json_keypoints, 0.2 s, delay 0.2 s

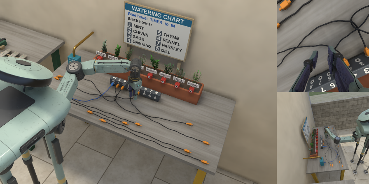R 750 -173 86, 1 0 -100, 40 92 0, 26. Base. Camera -378 -838 1320, 64 36 -67, 54 -84 6
{"arm": {"points": [749.4, -172.9, 206.2, 741.1, -194.0, 86.1, 759.7, -151.8, 86.3]}, "base": [0.0, 0.0, 0.000]}

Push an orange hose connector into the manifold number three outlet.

{"arm": {"points": [708.1, -208.0, 205.1, 693.0, -225.3, 85.0, 723.6, -190.8, 85.1]}, "base": [0.3, 0.0, 0.000]}
